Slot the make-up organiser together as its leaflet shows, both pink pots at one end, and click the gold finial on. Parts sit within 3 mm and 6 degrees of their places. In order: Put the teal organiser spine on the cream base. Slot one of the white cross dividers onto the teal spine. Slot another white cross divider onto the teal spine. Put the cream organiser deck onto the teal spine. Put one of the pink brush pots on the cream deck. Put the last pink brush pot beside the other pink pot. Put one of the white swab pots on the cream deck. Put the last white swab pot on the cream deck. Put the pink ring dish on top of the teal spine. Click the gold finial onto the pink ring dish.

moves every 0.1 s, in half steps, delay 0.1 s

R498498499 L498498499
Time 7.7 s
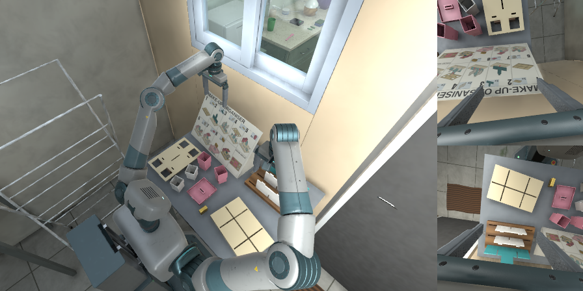C552 R540694360500600500431500572128e535650278 L486702488500600500431500572128e419664444

R498496499 L498496499
R498490499e502492505 L499490497e506494501
R499480497e503482504 L497480496e506484501
R497468496e503470504 L497468496e504472502
R497458496e503462504 L496458498e505464503
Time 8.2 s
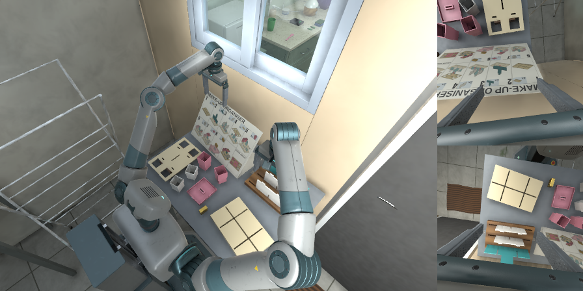C552 R540693360500600500431500572128e535649278 L487701488500600500431500572128e419662444

R498450499e502454505 L498448499e509456500
R498440499e501448507 L498440499e514454498
R498438499e500448509 L499438497e514452498
R498438499e501448507 L499440497e512454499
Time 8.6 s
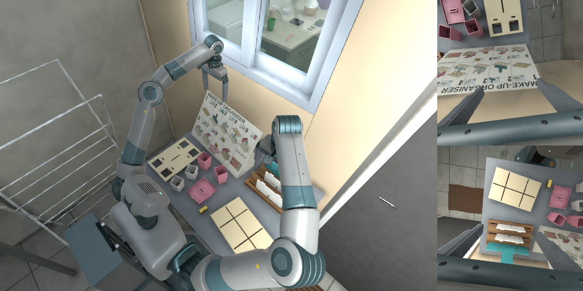C552 R540685360500600500431500572128e535641278 L486692488500600500431500572128e419655444

R498444499e502448505 L496444498e509452500
R498446499e502450505 L496446498e508452502
R498448499e502450505 L496446498e506454501
R498446499e502450505 L499446497e509454500
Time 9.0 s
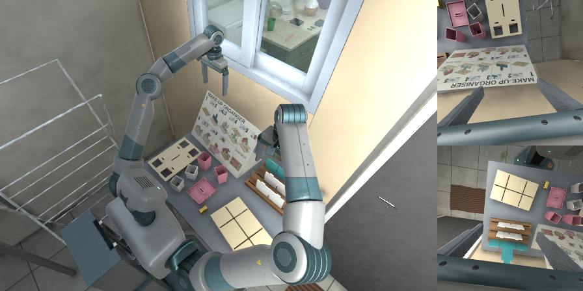C552 R540674360500600500431500572128e535632278 L486682488500600500431500572128e420645444

R499448497e503450504 L498448499e508454502
R497446496e503450504 L498448499e508452502
R497446496e502448505 L496446498e508452502
R496446498e502450505 L497446496e506452501
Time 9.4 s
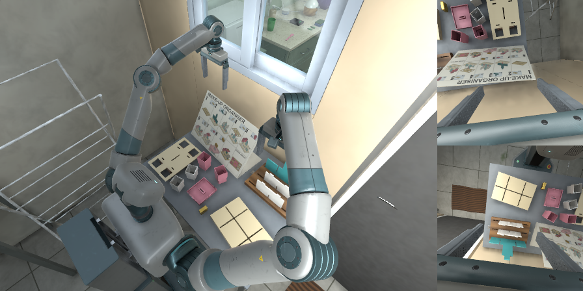C552 R540665360500600500431500572128e535623278 L487673488500600500431500572128e420636444

R498446499e502450505 L497444496e509454500
R498448499e502450505 L499448497e508454502
R498448499e502450505 L498448499e508454502
R498450499e503450504 L498450499e506452501
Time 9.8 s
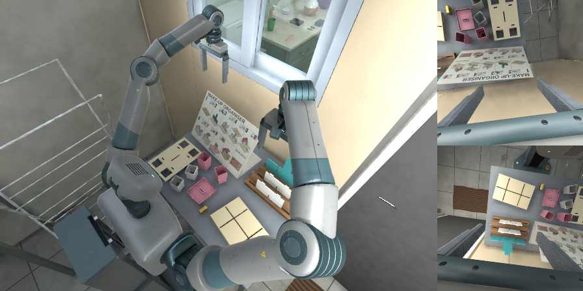C552 R540656360500600500431500572128e535614278 L487664488500600500431500572128e420627444

R498446499e502450505 L496446498e509452500
R499448497e503450504 L496448498e506454501
R497446496e502450505 L497446496e508454502
R497448496e503450504 L497448496e508454502
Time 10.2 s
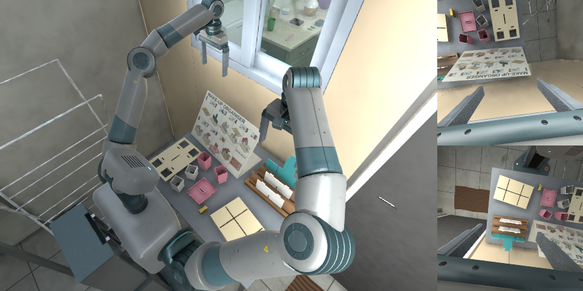C552 R540647360500600500431500572128e535604278 L487655488500600500431500572128e420618444

R496448498e504450506 L497448496e508454502
R498448499e504450506 L498448499e509454500
R498448499e504450506 L498448499e508454502
R498446499e502450505 L498448499e508452502
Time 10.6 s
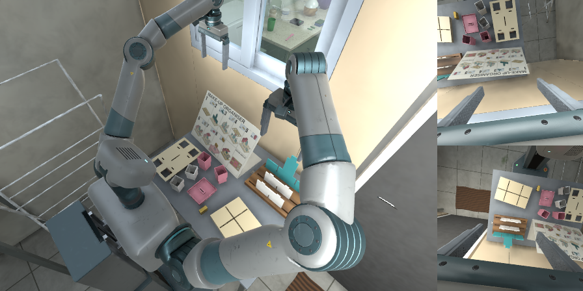C552 R540638360500600500431500572128e535595278 L487646488500600500431500572128e420609444

R498450499e504450504 L497450496e505452503
R496458498e505452503 L497456496e500452504
R497468496e505462503 L497466496e500462504
R497478496e503476504 L496478498e505478503
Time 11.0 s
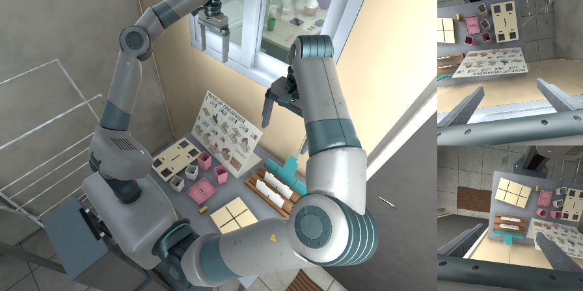C552 R540629360500600500431500572128e535586278 L487637488500600500431500572128e419599444

R499488497
hold
hold
hold
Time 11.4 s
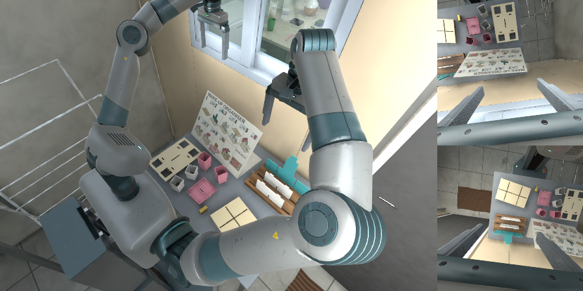C552 R540627360500600500431500572128e535583278 L486635488500600500431500572128e419596444

hold
B499499501
L497498496 B496494505
B490485512
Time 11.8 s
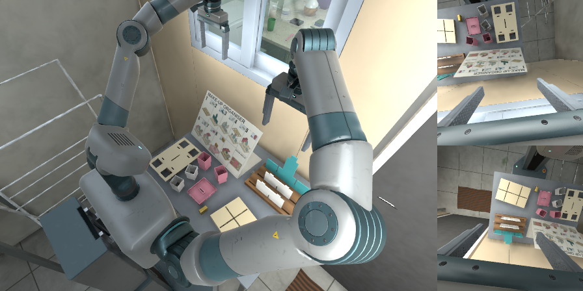C552 R540627360500600500431500572128e535583278 L486635488500600500430500572128e419596444

B483475520
B476466528
B472458534
B468452538
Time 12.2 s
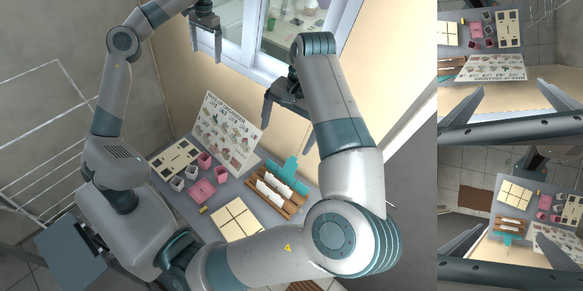C552 R539627354500600499426500567128e539583272 L477635479500600500426500567128e413596432

B466448541
B464446544
B464445545
B465446544
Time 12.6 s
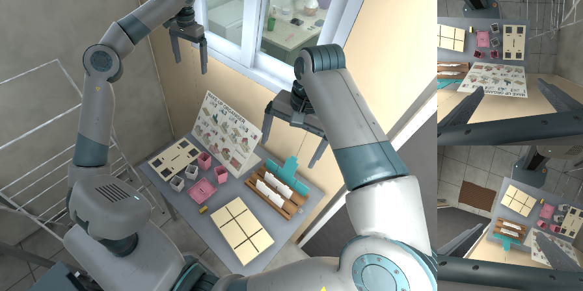C552 R539627342500600500418500557128e549583262 L462635458500600500418500557128e405596406

B467448542
B469453538
B473460533
B478468526
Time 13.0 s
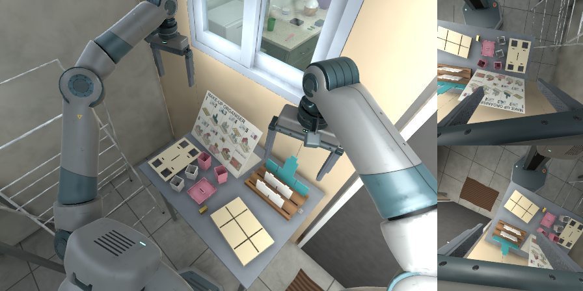C552 R541627331500600500412500547128e560583254 L450634436500600500412500547128e399596378

B484476520
B490486512
hold
hold
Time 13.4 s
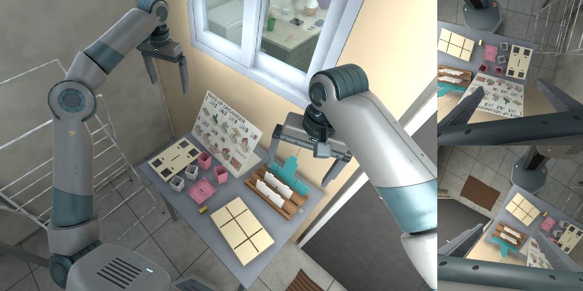C552 R542627327500600500410500543128e566583250 L446635428500600500409500542128e398596364

hold
hold
hold
hold
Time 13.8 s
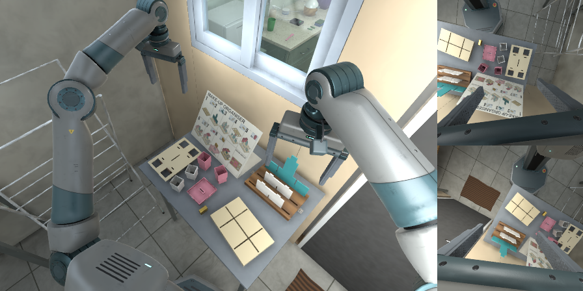C552 R541627328500600499410500543128e566583250 L445635429500600500409500542128e398596363

hold
hold
hold
R500498504500494500500
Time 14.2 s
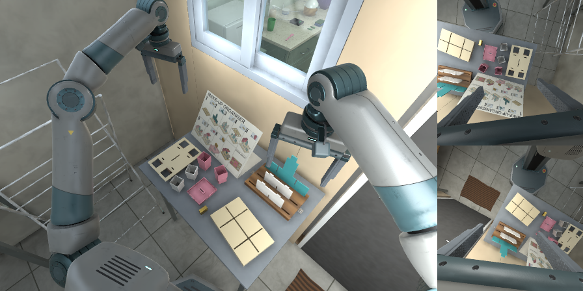C552 R542627328500600500410500543128e566583250 L445635428500600500409500542128e398596363

R504500511500484500490e514516525
R517520533500472500500e523528547
R531548563500460500487e529540566
R544574587500456500500e529548580
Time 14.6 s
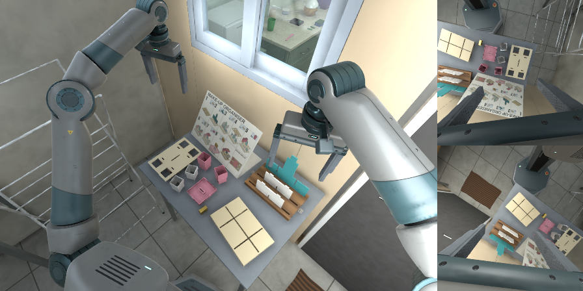C552 R543629331500600499405500532107e568585253 L445635428500600500409500542128e398596363

R546592599500454500490e528554586
R546598599501456498500e526560587
R547602598503458499490e521562587
R546602595503460499500e518566585
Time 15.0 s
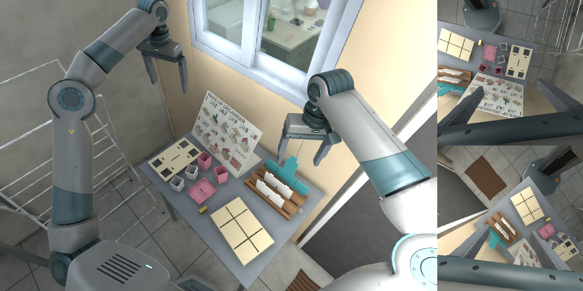C552 R552645349500600499400500505087e573594267 L446635429500600500409500542128e398596363

R545604597503460499490e512568587
R545606597503460499500e507570589
R545608597503462499490e502574589
R545610597503462499500e498576589
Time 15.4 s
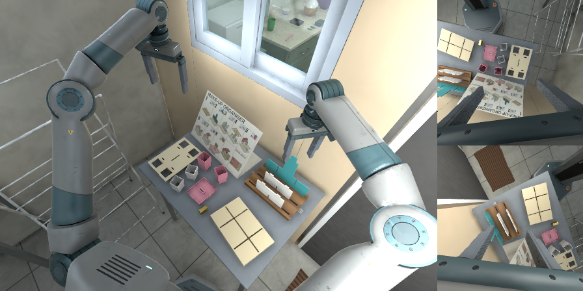C552 R560663366499600499402499481067e576605281 L445635428500600500409500542128e398596363

R544610594503462499490e493580589
R544610591503462499500e486584589
R543612589504462497492e480588588
R541610588504462497500e471592588
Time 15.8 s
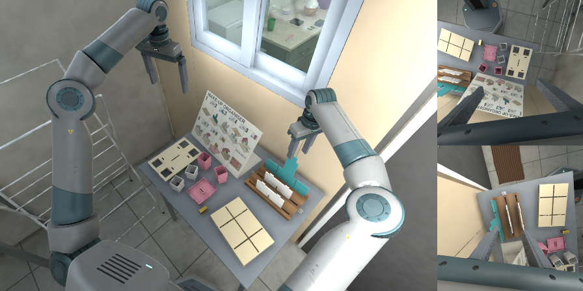C552 R568683383499600499409499458049e575619296 L445635428500600500409500542128e397596363

R539606582504462497496e464592589
R533596568503464499500e462584575
R525582553503466499500e465574561
R516558530504474497500
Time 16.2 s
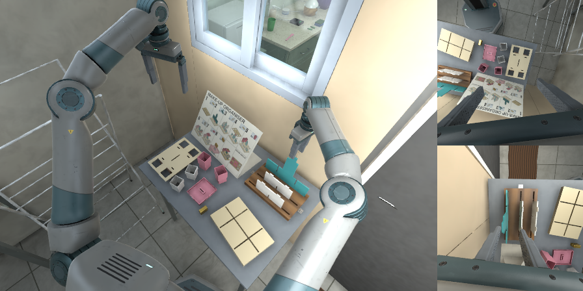C552 R575702397499600499421498439045e570634310 L445635429500600500409500542128e397596363

R508536515504482497500
R503518504
hold
hold
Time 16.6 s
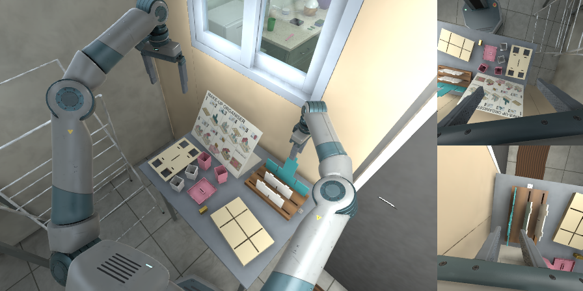C552 R576709400500600500428500431045e568640314 L445635428500600500409500542128e397596363

R499498497500500500500
hold
hold
R498512495
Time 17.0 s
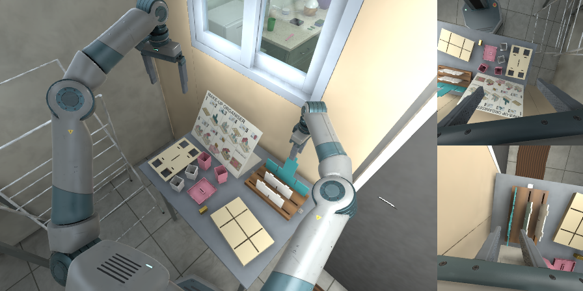C552 R576709400500600500428500431045e568641315 L445635428500600500409500542128e397596363

R496530494
R495560493
R493582492
R493596492
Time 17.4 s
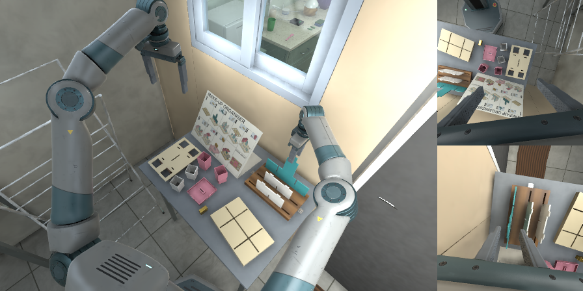C552 R576716400500600500428500431045e570643314 L445635428500600500409500542128e397596363

R493598492e505546507
R493586492e503544508
R494570490e502540510
R495548493e500536509
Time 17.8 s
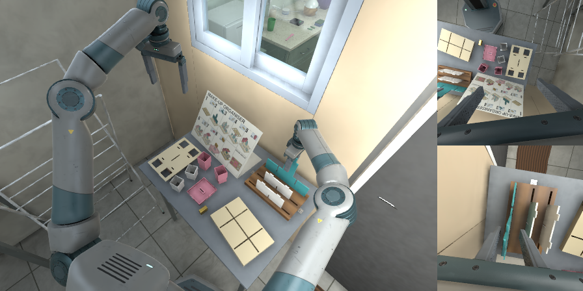C552 R575733399500600500428500431045e572650314 L445635428500600500409500542128e397596363

R496530494e496524512
R497516496
hold
R499500497
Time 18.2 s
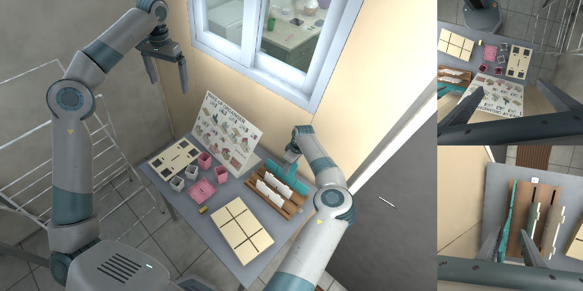C552 R574739399500600500428500431045e573654314 L445635428500600500409500542128e397596363

R499496497500500500460
R499496497500500500460
R499498497500500500476
hold
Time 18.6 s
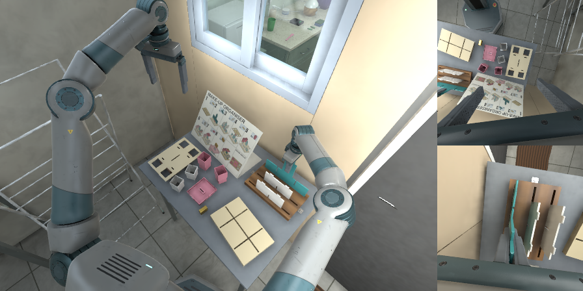C552 R574739399500600500428500431005e573654314 L445635428500600500409500542128e397596363

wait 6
R498496495
R499496493
hold
hold
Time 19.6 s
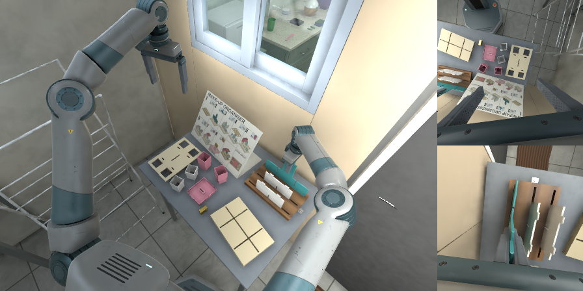C552 R574739398500600500428500431005e573654314 L445635428500600500409500542128e397596363

hold
hold
R497480496
R497460496
R493424492
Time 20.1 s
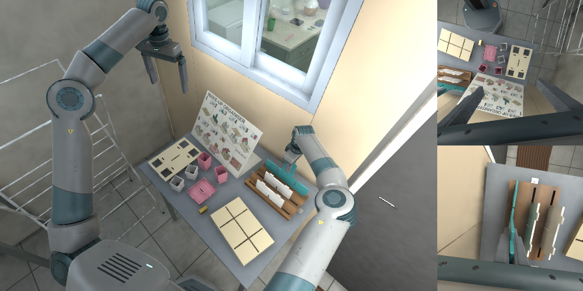C552 R575737398500600500428500431005e574653313 L445635428500600500409500542128e397596363

R488394485500502500500e493444492
R474368471500504500500
R461362458500504500500
R452378449500504500500
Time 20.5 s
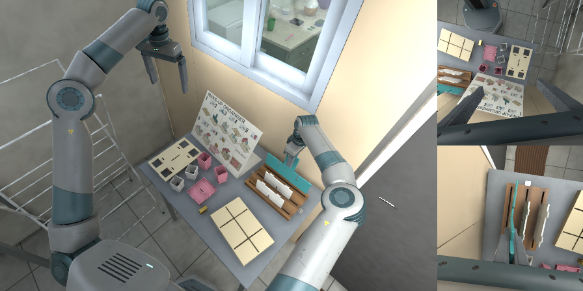C552 R572719396500600500427500432005e574644311 L445635428500600500409500542128e397596363

R447400444499504502500e507434463
R435434429497506501500e513442457
R419462412497506501500e519448449
R402490397497508501500e524460447
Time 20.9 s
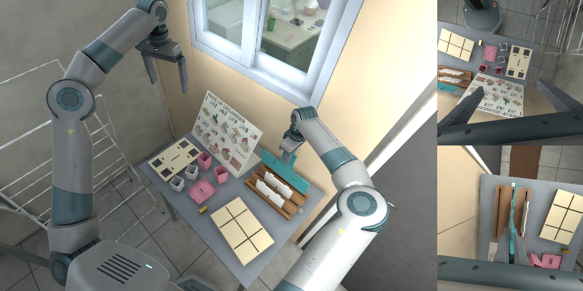C552 R562703385500600500425500434005e577630302 L445635428500600500409500542128e397596363

R393508388499508502500e522468451
R392532385499508502500e520480461
R393550388499506502500e513488473
R394564391497506501500e506496487
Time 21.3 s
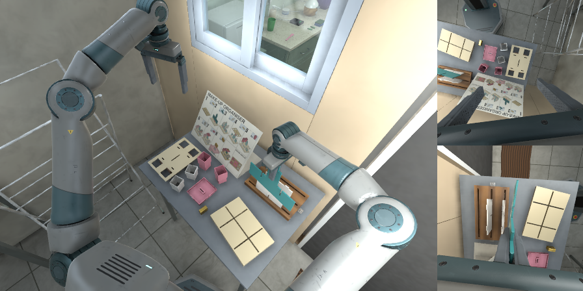C552 R544705367501600501422501438005e581623292 L445635428500600500409500542128e397596363

R397570392496508503500
R400574396496508503500e494504513
R405576400499508502500e487504522
R418572414499506502500e482508531
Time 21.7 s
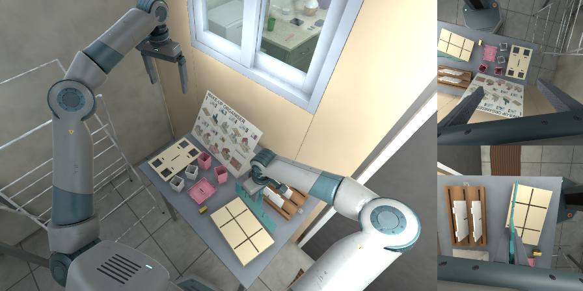C552 R526718349501600500419501441005e581621290 L445635428500600500409500542128e398596363

R434566431499506502500e483516534
R459552457e488520528
R479540476
R494522490
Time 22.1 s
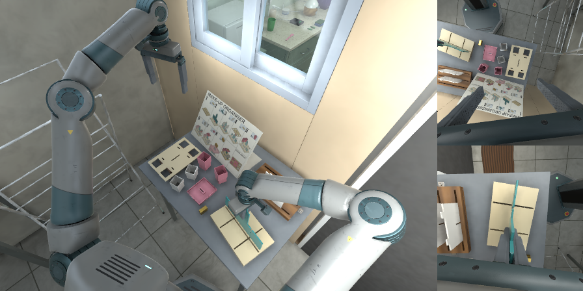C552 R516729338501600500417500444005e578622295 L445635428500600500409500542128e398596363

hold
R499500497
hold
hold
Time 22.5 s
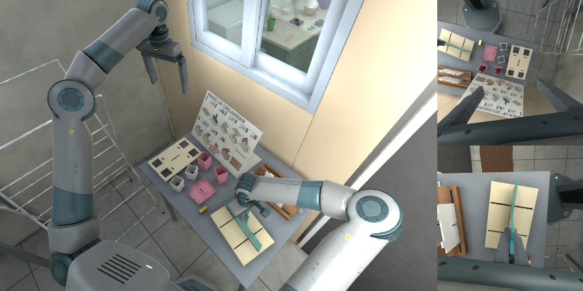C552 R515731338500600500417500444005e578624296 L445635428500600500409500542128e398596363

hold
R501500498500502500500
R503502499
R501506498
R501510498
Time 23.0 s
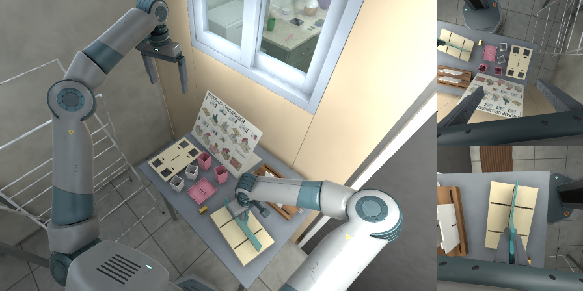C552 R515732338500600500417500445005e578624297 L445635428500600500409500542128e398596363

R499512497
R499512497
R499512497
R499512497
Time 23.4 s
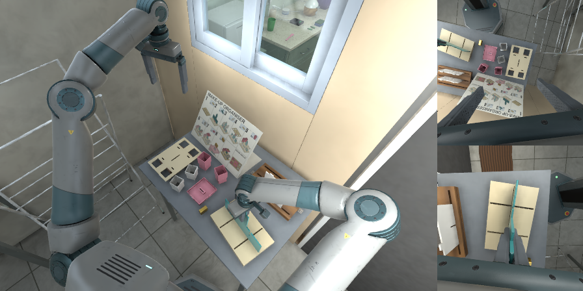C552 R515734338500600500417500445005e578626297 L445635428500600500409500542128e398596363

R499514497
R499492497
R499486497
R499486497
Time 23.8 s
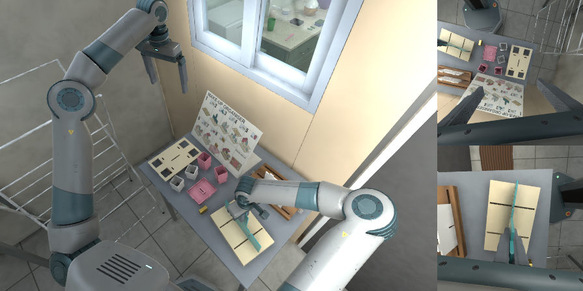C552 R515736338500600500417500444005e578627298 L445635428500600500409500542128e398596363

hold
hold
hold
R501490498
R501482498
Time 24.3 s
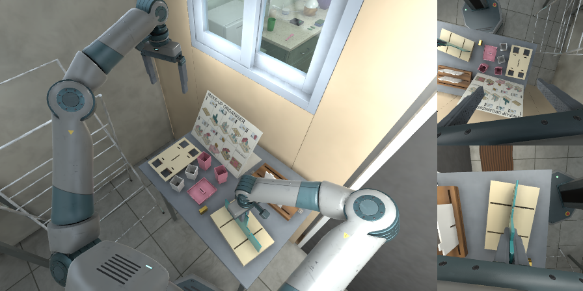C552 R515734338500600500417500444005e578626298 L445635428500600500409500542128e398596363

hold
hold
R499496497
hold
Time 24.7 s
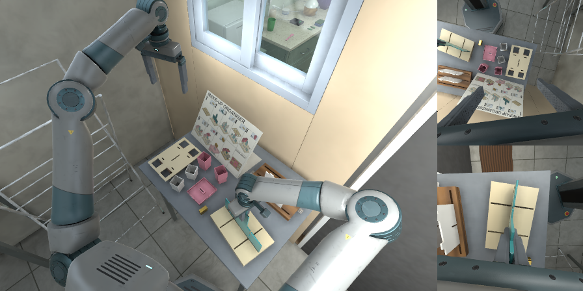C552 R516732338500600500417500445005e579625297 L445635428500600500409500542128e398596363

hold
R498498499
R498502499
R498506499
R501510498
R501510498
R501512498
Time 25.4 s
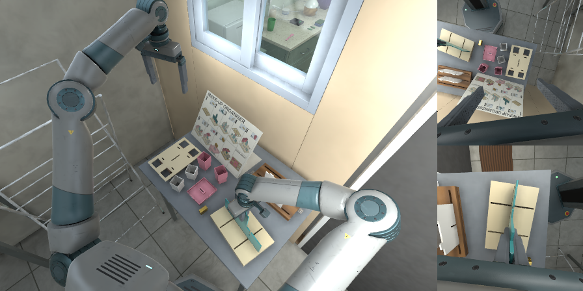C552 R515734338500600500417500445005e579626297 L445635428500600500409500542128e398596363

R499512497
R499512497
R499512497
R499510497
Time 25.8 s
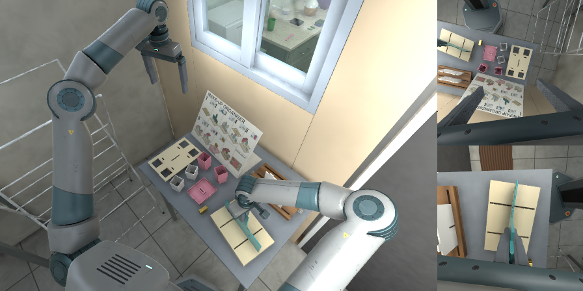C552 R516736338500600500417500445005e579628298 L445635428500600500409500542128e398596363

hold
hold
hold
R499500497500500500522
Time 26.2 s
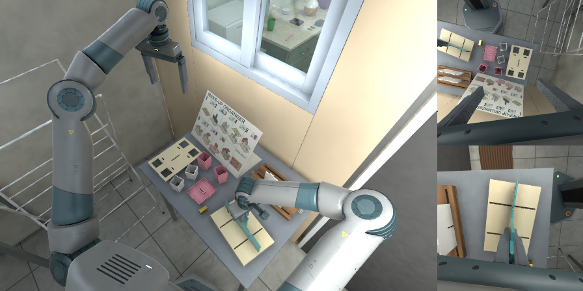C552 R515737338500600500417500445005e579629299 L445635428500600500409500542128e398596363

hold
hold
R501498498
R501492498
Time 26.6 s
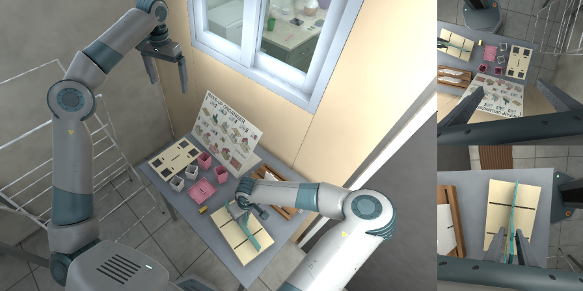C552 R515738338500600500417500445027e579629299 L445635428500600500409500542128e398596363

R501480498
R499458497e496474487
R499426497
R499396497
